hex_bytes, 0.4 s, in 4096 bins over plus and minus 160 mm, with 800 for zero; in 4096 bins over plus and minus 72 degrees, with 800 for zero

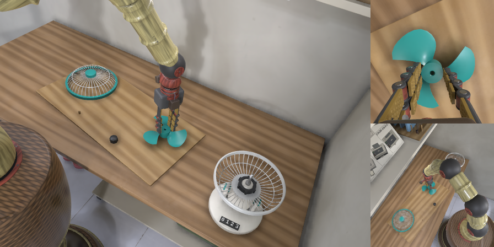R 24 806 744, 0 100 -1, -86 -1 -52, 40. Camera 866, 9 72 69, 99 -12 0

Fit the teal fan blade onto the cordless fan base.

9AD7CC47D7F97F76D5C58
